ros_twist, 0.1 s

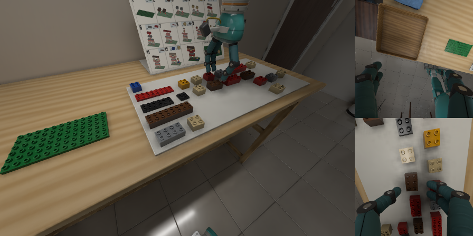R 384 -396 826, 0 0 -100, 96 -27 0, 52, tips 0 -35 145, 12 34 146, -12 34 146. L 441 400 1124, 0 0 -100, 0 -100 0, 126, tips 0 75 145, 12 -74 147, -12 -74 147. Base. Head -39 46. Camera 169 -51 999, 54 -44 -72, -63 -78 0

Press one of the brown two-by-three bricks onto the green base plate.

right_twist: {linear: {x: 0.000, y: 0.000, z: 0.000}, angular: {x: 0.00, y: 0.00, z: 0.00}}
right_gripper: {position: 0.052}
right_thumb: {thumb_x: 0.000, thumb_y: 0.000, thumb_z: 0.000}
right_index: {index_x: 0.000, index_y: 0.000, index_z: 0.000}
right_middle: {middle_x: 0.000, middle_y: 0.000, middle_z: 0.000}
left_twist: {linear: {x: 0.000, y: 0.000, z: 0.000}, angular: {x: 0.00, y: 0.00, z: 0.00}}
left_gripper: {position: 0.126}
left_thumb: {thumb_x: 0.000, thumb_y: 0.000, thumb_z: 0.000}
left_index: {index_x: 0.000, index_y: 0.000, index_z: 0.000}
left_middle: {middle_x: 0.000, middle_y: 0.000, middle_z: 0.000}
cmd_vel: {linear: {x: 0.000, y: 0.000}, angular: {z: 0.00}}
head: {pan: 0.00, tilt: 0.00}
